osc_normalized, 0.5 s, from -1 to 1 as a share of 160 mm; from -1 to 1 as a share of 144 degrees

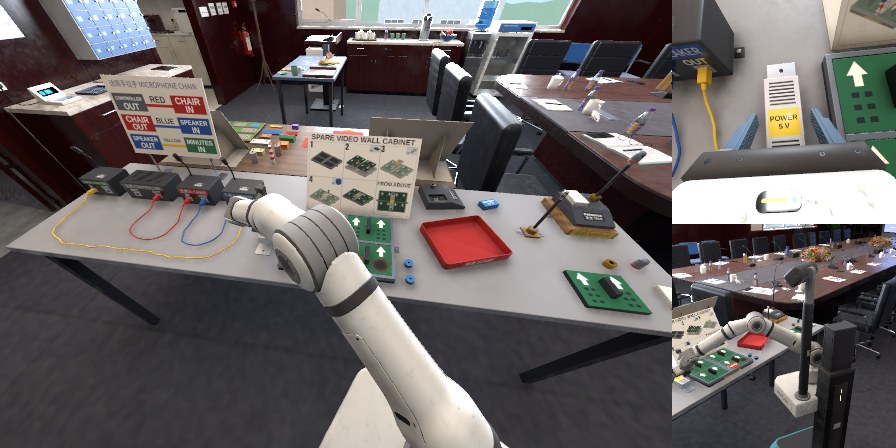R 335 719 843, 53 27 -80, 44 -90 -1, 76. Base. Camera -10 196 1428, 58 39 -71, 56 -83 0

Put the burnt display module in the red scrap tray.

[0.080, -0.399, 0.355, -0.005, 0.007, 0.001, 0.37, 0.000, 0.000, 0.000]
